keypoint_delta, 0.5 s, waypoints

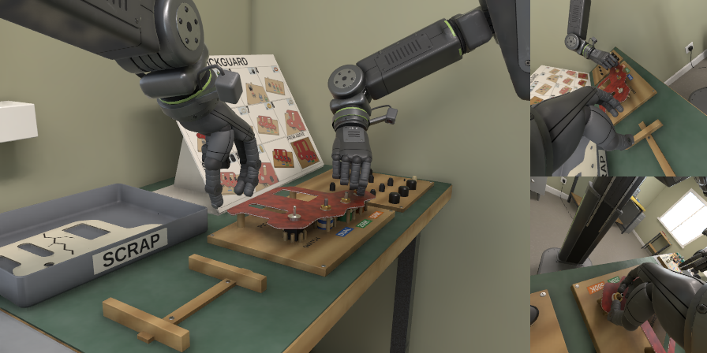R 159 244 773, -1 100 -7, -7 -7 -100, 6, tips 14 27 91, 15 53 91, 5 36 60, -8 33 54, -18 33 49. L -38 165 532, 0 100 0, -52 0 -85, 40, tips 13 -13 104, 20 -66 105, 6 -65 105, -8 -34 56, -18 -33 50. Base. Camera 273, 0 26 96, 100 -1 0

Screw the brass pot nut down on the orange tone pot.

R502497499503500493486501510t502510496i501491496m500500496r500500497l501500497 L500500499503500505498500497t500500500i500501500m500499500r499500500l500500500
